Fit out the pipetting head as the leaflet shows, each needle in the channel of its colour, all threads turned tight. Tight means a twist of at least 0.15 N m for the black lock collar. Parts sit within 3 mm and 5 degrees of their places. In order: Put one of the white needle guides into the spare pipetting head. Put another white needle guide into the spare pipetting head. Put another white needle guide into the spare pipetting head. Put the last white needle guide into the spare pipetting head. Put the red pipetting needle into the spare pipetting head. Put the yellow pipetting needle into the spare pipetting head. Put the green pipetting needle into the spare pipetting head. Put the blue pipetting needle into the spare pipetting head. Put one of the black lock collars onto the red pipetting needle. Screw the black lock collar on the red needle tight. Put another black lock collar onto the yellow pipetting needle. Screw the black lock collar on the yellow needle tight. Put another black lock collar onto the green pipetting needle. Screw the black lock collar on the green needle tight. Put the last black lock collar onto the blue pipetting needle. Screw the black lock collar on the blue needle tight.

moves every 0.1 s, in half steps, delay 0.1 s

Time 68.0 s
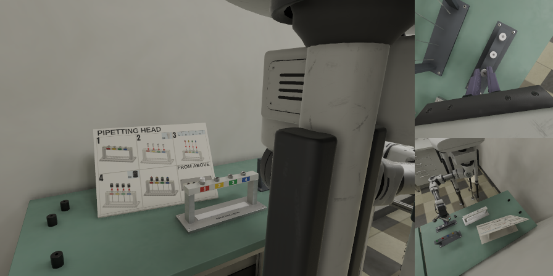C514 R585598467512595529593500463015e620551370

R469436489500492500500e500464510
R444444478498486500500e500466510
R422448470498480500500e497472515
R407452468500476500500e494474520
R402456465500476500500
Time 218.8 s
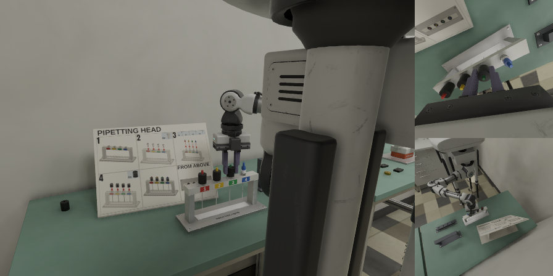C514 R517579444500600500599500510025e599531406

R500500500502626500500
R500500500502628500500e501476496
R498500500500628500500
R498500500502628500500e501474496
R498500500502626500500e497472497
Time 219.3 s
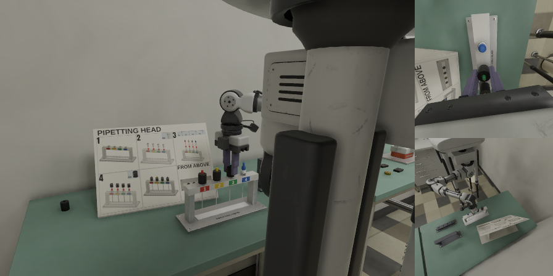C514 R517579444501600500553499415025e599526406

R498500500502626500500
R498500500502628500500e499470494
R498500500502628500500
R498500500502626500500e495468495
R498500500502626500500
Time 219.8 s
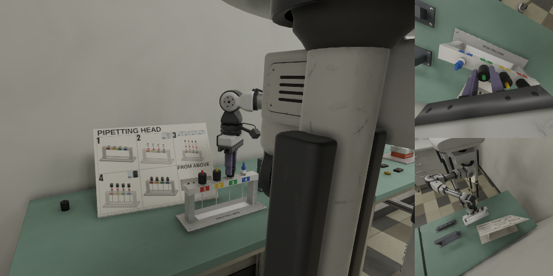C514 R517579444501600499447500415025e598519404

R498500500502628500500e494466493
R498500500502628500500
R498500500502628500500e492462492
R498500500502608500500
R498500500502576500500e496488499
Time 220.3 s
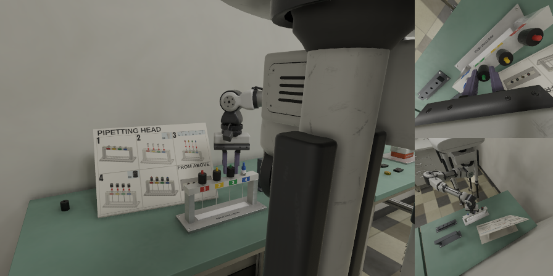C514 R517579444500600499400500500025e597512403

R498500500502552500500e499514506
R498500500502544500500
R498500500500542500500
R498500500500542500500
R498500500500560500500
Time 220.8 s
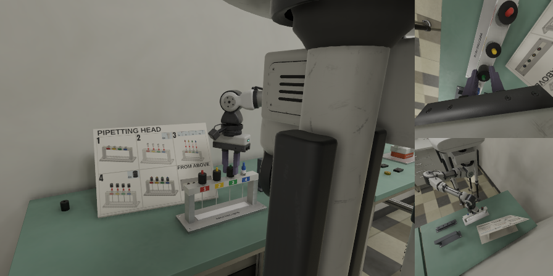C514 R517579444500600499416500554025e597511402

R498500500500592500500e498500500
R498500500500588500510e501512504
R498500500500550500500
hold
R498500500500502500500
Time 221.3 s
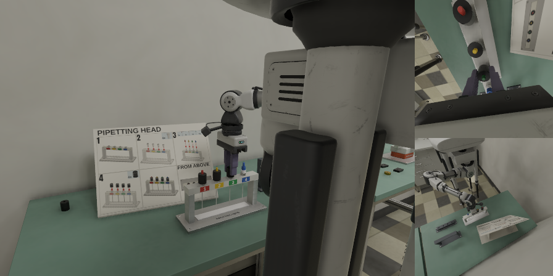C514 R517579444500600499457500590025e597512402

hold
hold
R502500500500472500500
R500500500500426500500
R500500500500388498500e506530507
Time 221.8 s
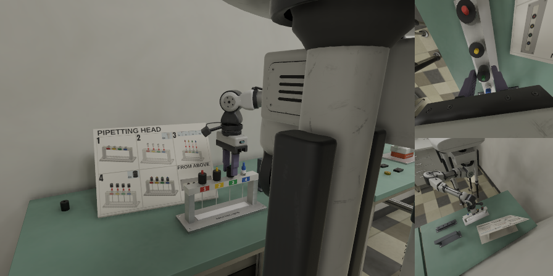C514 R517579444500600499446500584035e597512403

R500500500500374498500
R500500500500372500500e503528505
R500500500500374500500
R502502500500392500500e501520504
R500500500500422498500
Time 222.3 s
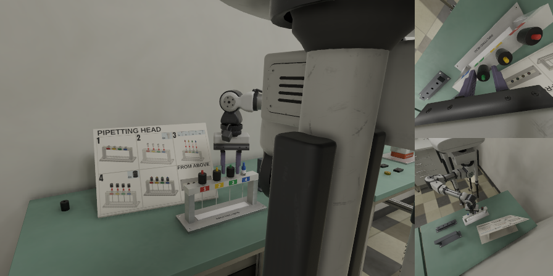C514 R517579444500600500400500492035e598520404

R500500500500446500500
R500500500500456500500
R502500500500460500500
R500500500500460500500e498506502
R500500500500440500500
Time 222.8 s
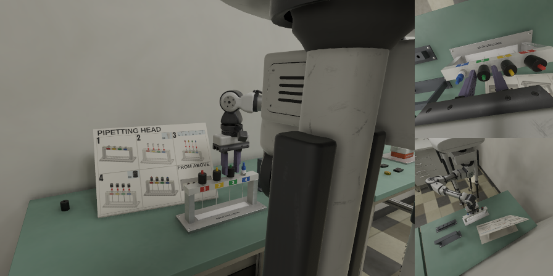C514 R517579444500600500415500448035e599524405

R500500500500408498500e499514504
R500500500500384498500e499518504
R498500500498376500500
R500500500498374500500e497520505
R500502500500372500500
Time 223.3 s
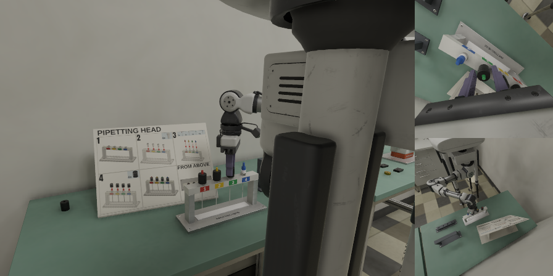C514 R517579444500600500486500401035e599528406

R500500500500372500500e500514502
R500500500500372500500
R500500500500374498500e500512502
R500502500500374500500
R500500500500374500500e497514503
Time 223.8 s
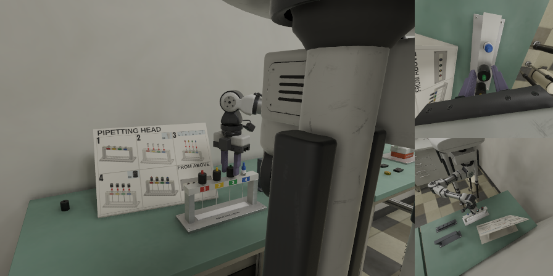C514 R517579444500600500583500444035e599533407

R500500500500372500500e500502500
R500500500500372500500e503476495
R500500500500372500500e500484498
R502500500500400500500
R500498500500448500500
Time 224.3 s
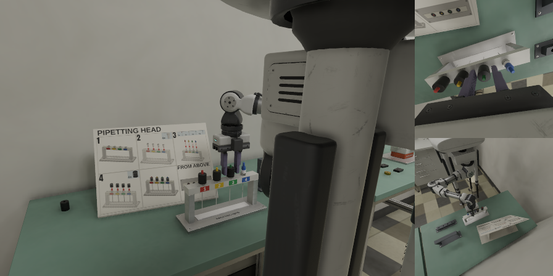C514 R517579444500600500587500550035e599532406

R500500500
hold
R500500500500500500500
hold
hold
R500500500500500500482
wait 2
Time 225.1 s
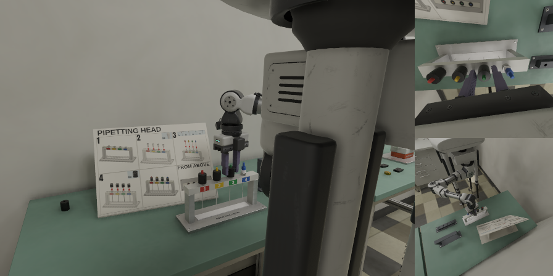C514 R517579444500600500579500561035e599533407

hold
hold
hold
R500500500500528500500e498492500
R500502500500574500500
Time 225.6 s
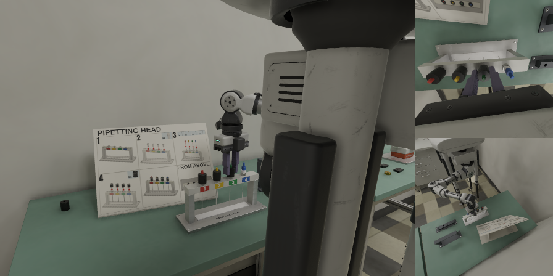C514 R517579444500600500579500561025e599533407

R500502500500612500500e500482498
R500502500500624500500
R500502500500626500500e501476496
R500502500502628500500
R498502500502628500500e501472496
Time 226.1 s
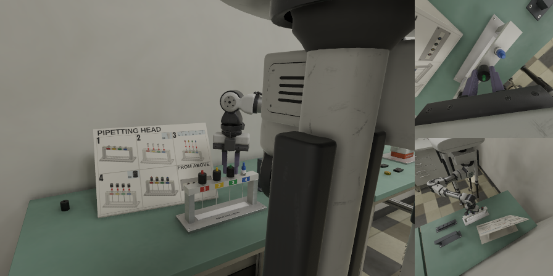C514 R517579444500600500594500467025e599529406

R498502500500628500500
R498502500500626500500e501476496
R498502500500626500500
R498502500502626500500e501470494
R498502500502628500500
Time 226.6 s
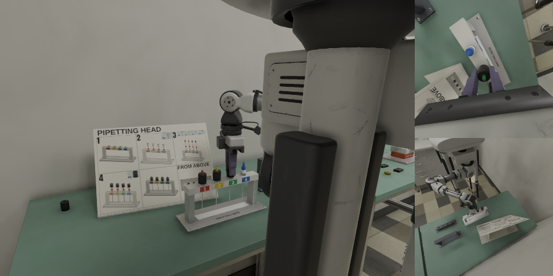C514 R517579444501600500511500401025e599523405

R498502500502628500500e497470495
R498502500502628500500
R498502500502626500500e498468492
R498502500502626500500
R498502500502628500500e494466493
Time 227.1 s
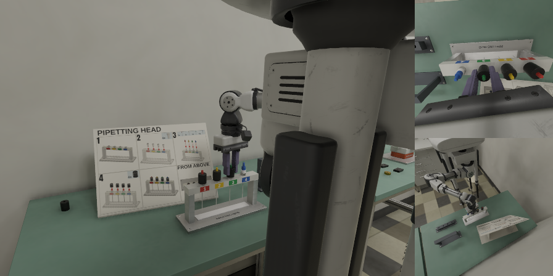C514 R517579444501600499415500447025e598516404

R498502500502628500500
R498502500502626500500
R498502500502626500500e500496498
R498502500502610500500
R498502500502578500500
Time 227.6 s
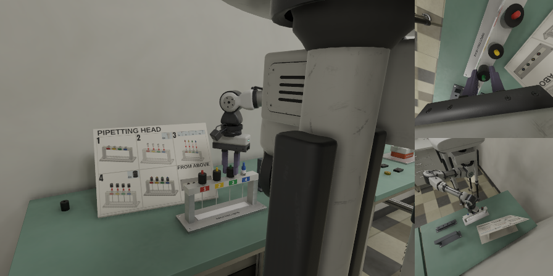C514 R517579444500600499415501552025e597510402

R498502500500552500500
R498500500500544500500e501510504
R498500500500542500500e507522505
R498500500500542500500
R498500500500532500510
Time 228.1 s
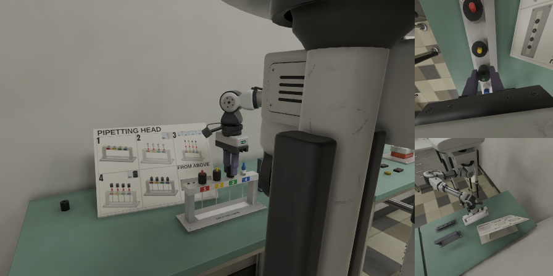C514 R517579444500600499447501585025e597511402

R498500500500516500500
hold
hold
hold
hold
R500500500500474500500
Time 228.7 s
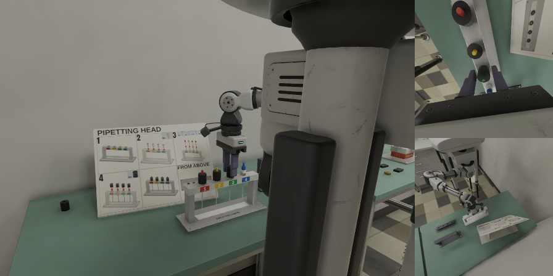C514 R517579444500600499457501590035e597511403

R500500500500426500500
R500500500500388500500e504530507
R502500500500374500500
R502500500500374500500e503528505
R500502500500374500500
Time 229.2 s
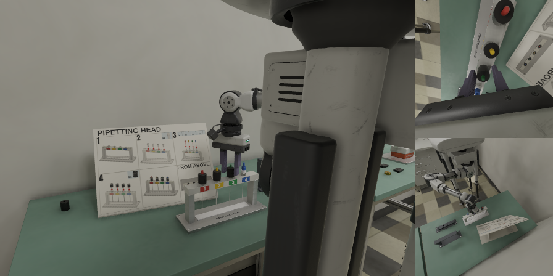C514 R517579444500600500411500545035e598517404

R500502500500374498500e498526509
R500500500500372498500
R500498500500372500500e501522504
R500500500498372500500
R500502500498374498500e497520507
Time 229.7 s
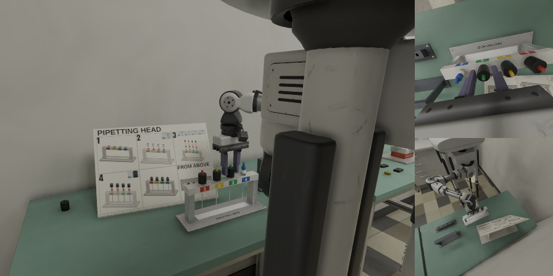C514 R517579444500600500421500439035e599524405

R500502500500374498500
R500500500500374500500e500516502
R500500500500372500500
R500500502500372500500e500518502
R500500500500372500500
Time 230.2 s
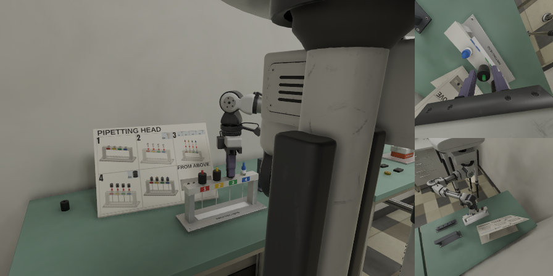C514 R517579444501600500508500400035e599530406

R500500500500374500500e498516502
R500500500500374500500
R500500500500374498500e498510502
R500500500500372498500
R500500500500372500500e502492498
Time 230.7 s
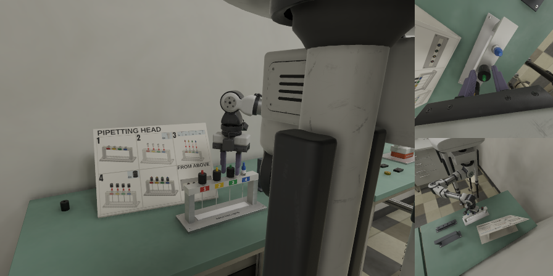C514 R517579444500600500597500475035e599534407

R500500500498372500500e503474495
R502500500500400500500
R500500500500448500500
hold
hold
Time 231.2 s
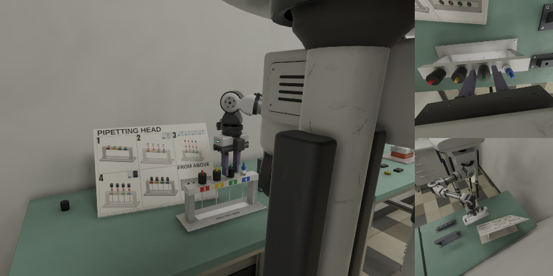C514 R517579444500600500580500560035e599533406

R500500498500500500500
hold
R500500500500500500465
hold
hold
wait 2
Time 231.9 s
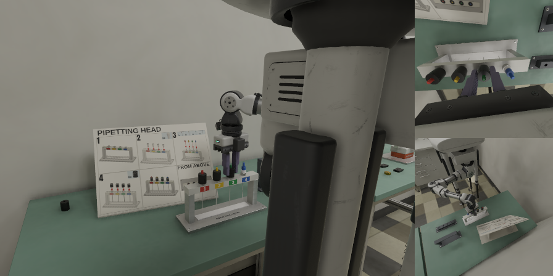C514 R517579444500600500579500561025e599533406

hold
R500500500500526500500
R500500500500574500500e502486498
R500500500500610500500
R500500500500624500500e503476495
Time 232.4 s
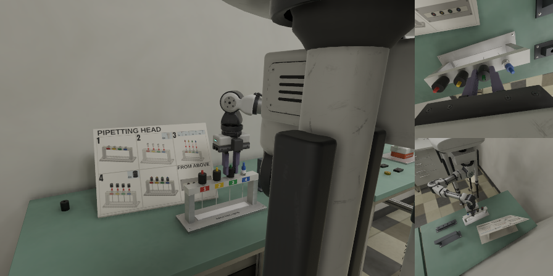C514 R517579444500600500595500532025e599532406

R500500500500626500500
R500500500502626500500e501476496
R498500500502626500500
R498500500502626500500e501476496
R498500500502626500500
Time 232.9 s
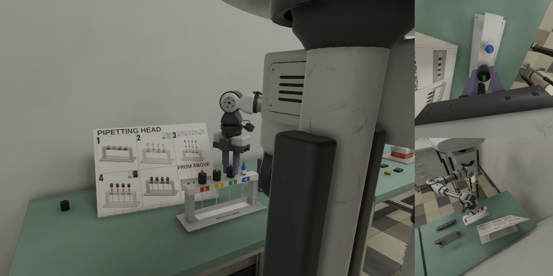C514 R517579444501600500571499430025e599526406

R498500500502626500500e497472497
R498500500502626502500
R498500500502626502500e497472495
R498500500502626500500e497468495
R498500500502626500500
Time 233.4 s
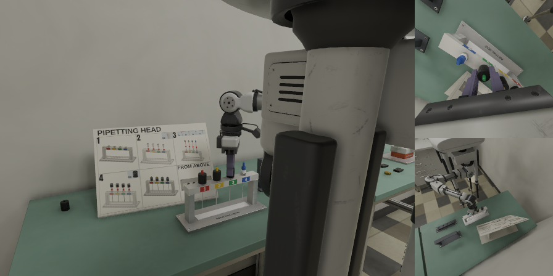C514 R517580444501600500469500405025e598520405

R498500500502628500500e498468492
R498500500502628500500
R498500500502626500500e494462491
R498500500502626500500
R498500500502618500500e499488496
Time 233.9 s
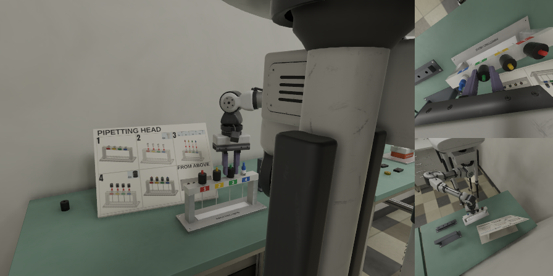C514 R517580444500600499401500486025e597512403

R498500500502604500500e500504502
R498500500500586500500
R498500500500566500500
R498500500500544500500
R498500500500522500500
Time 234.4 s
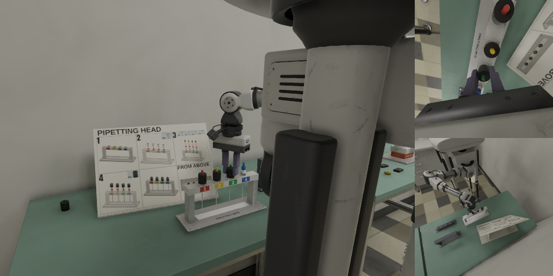C514 R517580444500600499419501559025e597510402

R500500500500494500500
hold
hold
hold
hold
R500500500500508500500
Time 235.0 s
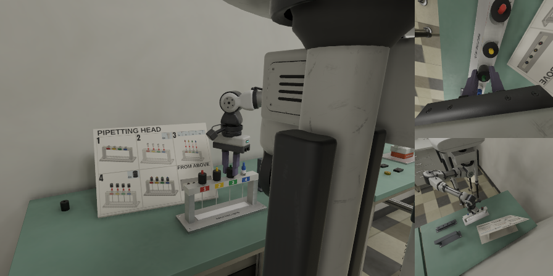C514 R517580444500600499419501559025e597510402

R500500500500518500500
hold
R500500500500498500500
R500500500500492500500
hold
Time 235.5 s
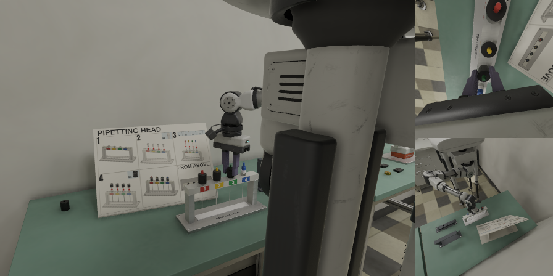C514 R517580444500600499422500563025e597510402

hold
hold
R500500500500498500510
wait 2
R500500500500500500500
hold
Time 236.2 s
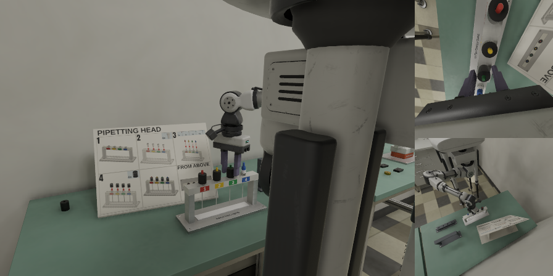C514 R517580444500600499421500562035e597511402

hold
R500476500
R498450498500498500500
R487430495502488500500e495496503
R469430491502474500500e485506518
R436442488504446501500e463504537
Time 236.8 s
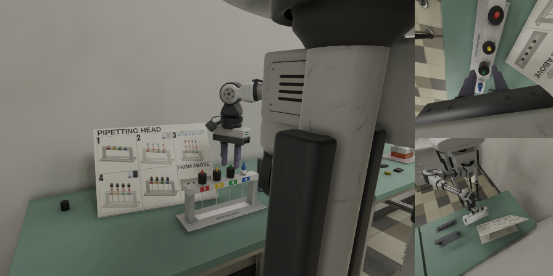C514 R517573443500600500421500561035e597509402

R406460484506420501507e442500552
R387478482508402498500e426502562
R383490483510398498500
R384500485511396495500
R382506485511396495500e404514556
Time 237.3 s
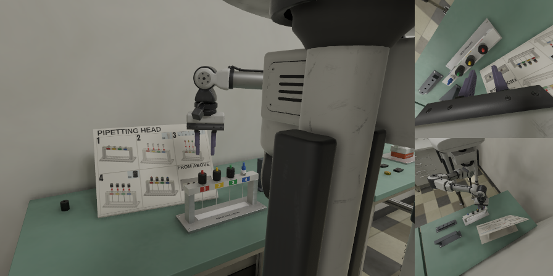C514 R494562440499600505400499495035e582510415

R382510485511396493500e400510549
R382514487512396491500e397510542
R383518489514398491500e395514536
R383520489514398489500e394512528
R383522491513400487500e390510521
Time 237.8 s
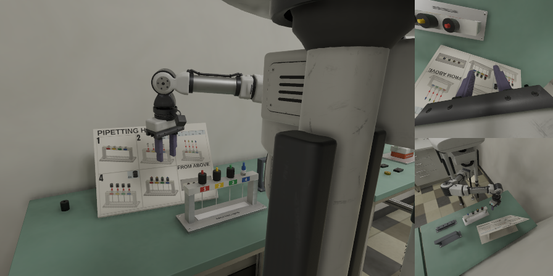C514 R464565436497599514444509418042e556513427

R383524491513402487500e394512513
R384526495513404487500e391514506
R386528495513406485500e393516499
R387530497515406482500e394516493
R387532499515408482500e395516487
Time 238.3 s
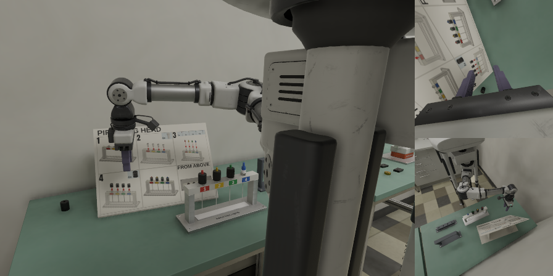C514 R434571434495598521527521406042e527517430

R385536501516410482500e397518480
R388538505516412480500e395518472
R389540508516412480500e398524467
R390544512516414480500e399526461
R393550518516418480500e404532456
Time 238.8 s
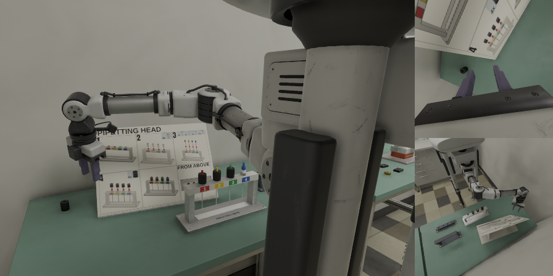C514 R405580434493596528589519458042e500521424

R399554525516424478500e404538448
R410560537512434481500e410544444
R420564545511444485500
R447556547508464492500
R472544539505482497500
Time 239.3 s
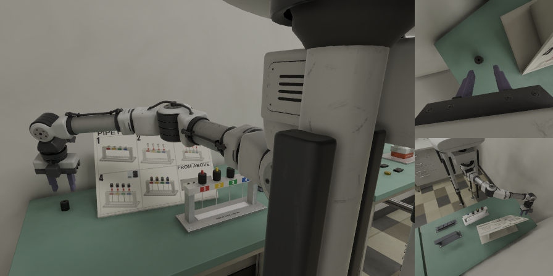C514 R381594441491594533598502521042e476532410

R490522527
hold
R501500504
hold
hold
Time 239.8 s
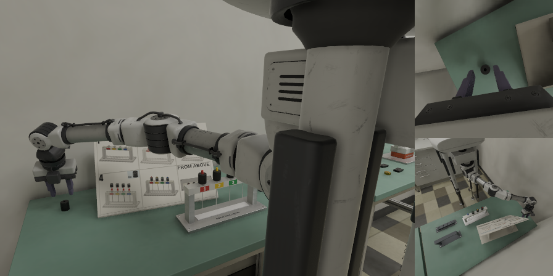C514 R377600446490593534596500529042e471537406

hold
R498522502
R498542502
R498554502
R501546504
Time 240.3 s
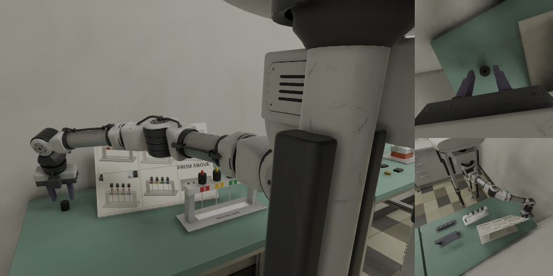C514 R377606446489593534596500529042e471539406

R500528502
R500510500
hold
R500500500500500500475
hold
R500500500
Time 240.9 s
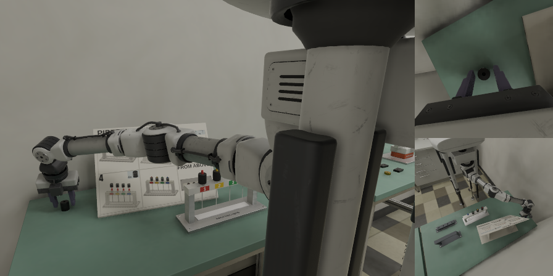C514 R377610447489593534596500529042e470542405

hold
hold
hold
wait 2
R500474500
R500446500
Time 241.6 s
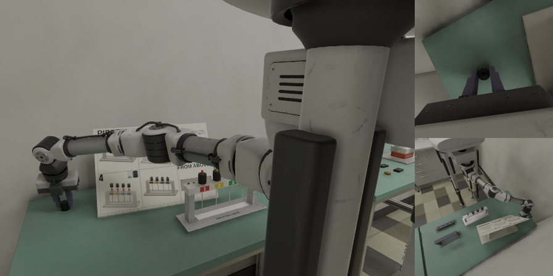C514 R377610447489593534596500529025e470542405

R503416495
R508404490e513440513
R521394483e530428524
R538394479500502498500
R561400478
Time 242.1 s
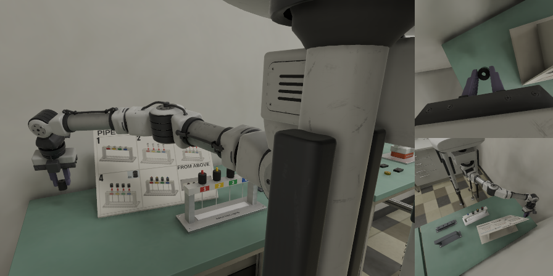C514 R379588444489593535596500529025e474530408

R576408483500502498500
R592420490500504500500e591440547
R601432492e600442543
R607444494500504498500e601450537
R612450497500504498500e604458532
